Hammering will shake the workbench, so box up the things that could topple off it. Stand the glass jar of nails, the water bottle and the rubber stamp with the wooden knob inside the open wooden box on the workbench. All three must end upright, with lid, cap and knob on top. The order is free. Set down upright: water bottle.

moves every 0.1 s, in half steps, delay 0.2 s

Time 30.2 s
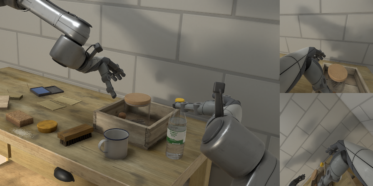C518 R536562426452515586587506548091t510497634i525605636m506605635r489605631e501605310 L484581513564577509493517402104t508517629i525381631m506381632r489380628e383507518

R531526542468504481500t501504500i500496500r500498500
R522526543468504481500m500498500
R515526545468502481500i500501500e536458539
R505524548470502482500t500507500i500498500m500498500
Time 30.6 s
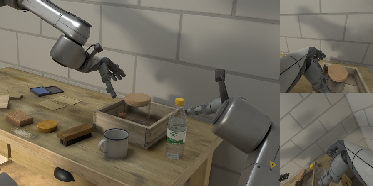C518 R543569435456540581589504546083t511502634i525601636m506600635r489601631e511595315 L484581513564577509493517402104t508517629i525381631m506381632r489380628e382507518

R497524549470504482500t500499500i500499500m500499500
R483526551469504479500t500499500m500501500
R473524552470502482500m500501500
R465522550474502483500
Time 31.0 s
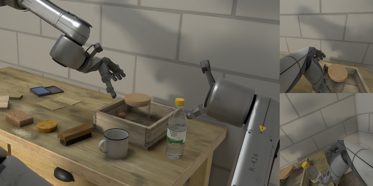C518 R543576445464561571590502544080t511503634i525600636m506599635r489601631e516587324 L484581513564577509493517402104t508517629i525381631m506381632r489380628e382507518

R463518543479502487500
R475510524486502491500
hold
R499498497
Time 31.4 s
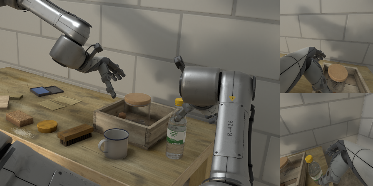C518 R537581453472575560591500542081t511502634i525600636m506600635r489601631e519582332 L484581513564577509493517402104t508517629i525381631m506381632r489380628e382507518

hold
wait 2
R497496497
Re496508505
hold
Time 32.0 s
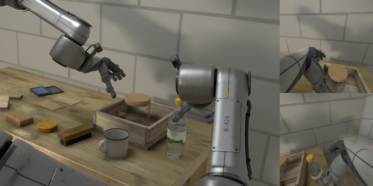C518 R537581453472575560591500542081t511502634i525600636m506600635r489601631e519581333 L484581513564577509493517402104t508517629i525381631m506381632r489380628e382507518

R498498499
hold
hold
R490520518
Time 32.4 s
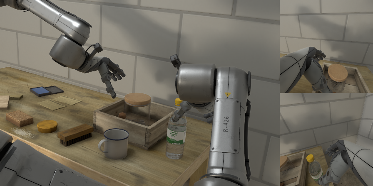C518 R537581453472575560591500542082t511502634i525600636m506600635r489601631e519582333 L484581513564577509493517402104t508517629i525381631m506381632r489380628e382507518

R482544536
R476558547
R476556547
R479550539
